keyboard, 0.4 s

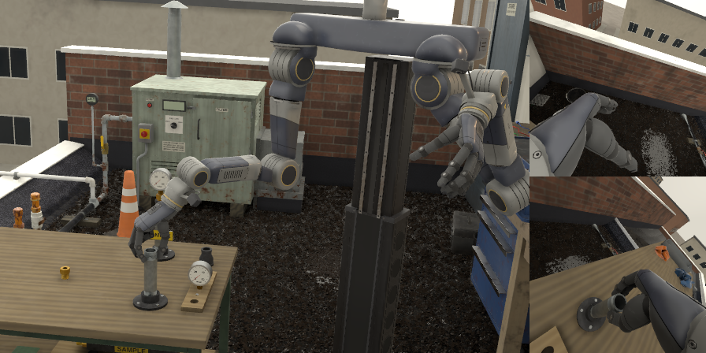R -254 668 1508, 1 100 -1, -92 0 -39, 25, tips 16 27 124, 24 67 125, 6 67 125, -10 42 56, -22 42 51. L 333 314 1176, -75 66 -8, -27 -20 94, 96, tips 15 12 123, 21 -106 124, 4 -106 125, -13 -107 122, -28 -104 102. Base. Camera 803, 2 28 96, 100 -5 0

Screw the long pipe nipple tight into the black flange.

R> d1 s1 e43 x15
